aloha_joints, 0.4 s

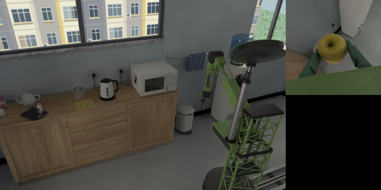R joints 0 58 121 30 -55 0, 894 -101 143, 71 -42 -56, -50 -86 0, 71. Torso joints 685. Base. Camera -1266 1243 1568, 84 -21 -51, -24 -97 1
[0.000, 1.016, 2.118, 0.530, -0.968, -0.003, 0.68, 0.685, 0.000, 0.000, 0.000]

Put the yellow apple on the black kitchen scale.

[0.000, 1.015, 2.119, 0.528, -0.970, -0.001, 0.63, 0.685, -0.017, 0.120, 0.079]
